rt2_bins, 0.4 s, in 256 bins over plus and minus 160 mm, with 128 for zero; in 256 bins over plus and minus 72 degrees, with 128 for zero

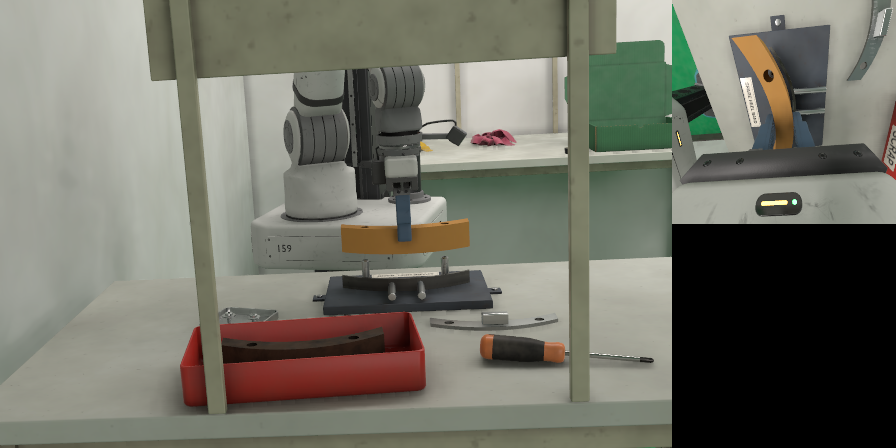R 416 253 954, -1 0 -100, 97 24 -1, 25. Camera 1737 568 1255, -93 -30 -21, -29 95 -6

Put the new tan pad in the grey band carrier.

0 127 127 119 128 128 127 200
